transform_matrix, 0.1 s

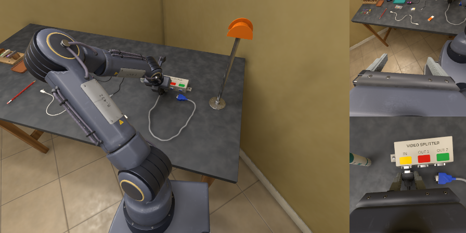R 81 -664 31, -9 -43 -90, -98 20 0, 33. L 345 23 300, 23 -69 -68, -97 -7 -25, 110. Camera -24 -73 648, 4 -57 -82, -100 -7 0
right matrix: -0.178 -0.980 -0.086 0.081 -0.881 0.198 -0.429 -0.664 0.438 -0.001 -0.899 0.031; gripper: 0.033
left matrix: -0.122 -0.967 0.226 0.345 -0.716 -0.072 -0.695 0.023 0.688 -0.246 -0.683 0.300; gripper: 0.110

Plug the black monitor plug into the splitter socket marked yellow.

right matrix: -0.178 -0.980 -0.085 0.082 -0.881 0.198 -0.430 -0.668 0.438 -0.001 -0.899 0.031; gripper: 0.000
left matrix: -0.123 -0.966 0.226 0.346 -0.715 -0.072 -0.695 0.023 0.688 -0.247 -0.682 0.300
